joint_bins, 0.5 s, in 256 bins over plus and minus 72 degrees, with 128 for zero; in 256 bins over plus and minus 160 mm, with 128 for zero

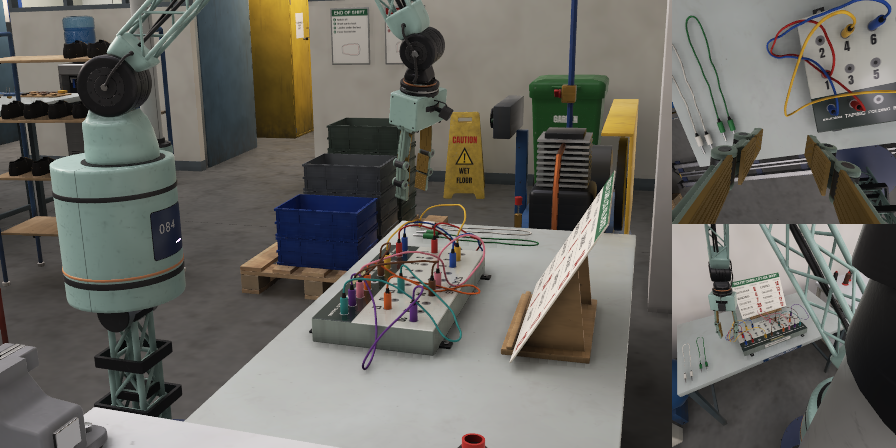R joints -17 41 112 23 33 17, 666 270 192, -13 18 -97, -36 -92 -13, 66. Torso joints 235. Base. Camera 1190 -1621 633, -35 90 -26, 94 35 -4

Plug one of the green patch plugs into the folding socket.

118 148 89 125 175 133 96 128 128 128 128
